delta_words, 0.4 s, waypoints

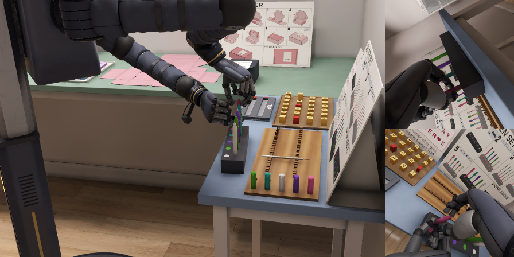R 110 487 1322, 0 100 -1, 98 0 -20, 20, tips 15 29 125, 24 64 125, 6 65 126, -10 40 66, -21 39 60. L 111 549 1319, 94 26 -25, 25 0 97, 0, tips 16 -36 124, 16 -56 125, 6 -45 63, -10 -43 56, -22 -42 51. Base. Camera 615, -2 39 92, 100 5 0

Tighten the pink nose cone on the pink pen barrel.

R near 2 tipaway 1 ccw 47t500500499i500500500m500500500r500500500l500500500 L right 0 open 5t500504499i499496499m500500500r500500500l500500500
